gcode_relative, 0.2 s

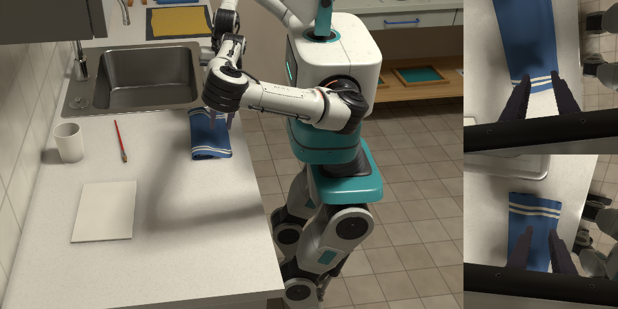R 355 -149 88, 13 6 -99, -99 -7 -13, 30. L 343 0 88, 14 -3 -99, -99 -8 -14, 38. Base. Camera 354 1242 923, -3 -79 -61, -100 4 0

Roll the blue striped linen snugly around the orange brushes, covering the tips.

T1 G91 G1 X33.2 Y18.6 Z-10.6 A2.6 B4.9 C0.5 S66.6
T2 G91 G1 X35.8 Y-14.4 Z-10.9 A-3.5 B4.8 C-0.6 S67.4
